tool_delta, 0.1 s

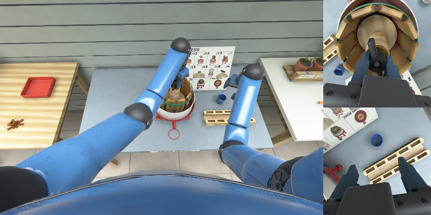R 383 681 491, 13 93 35, 94 0 -33, 80. L 73 647 497, 0 100 0, -70 0 71, 31. Base. Camera 949, 0 88 48, 100 0 0

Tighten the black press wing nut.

R500500500 L500500500500500543469
